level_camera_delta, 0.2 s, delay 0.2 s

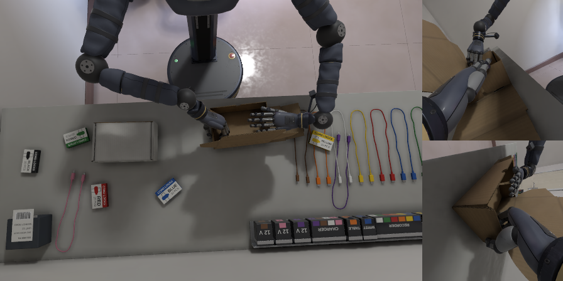R 28 936 153, 2 79 -62, 99 4 9, 25, tips 15 28 123, 21 69 125, 4 68 124, -13 66 122, -27 68 109. L 245 971 232, -49 86 13, 87 49 9, 27, tips 51 -106 74, 26 -143 97, 4 -153 102, -18 -145 98, -40 -122 86. Base. Camera 1778, 1 99 14, 100 -1 0

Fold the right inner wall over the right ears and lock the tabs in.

R500512495485501479483t501504499i500495499m500498499r500498500l500499500 L501516503501500498504t499504506i500500500m500500500r500500500l500500501 B500500500
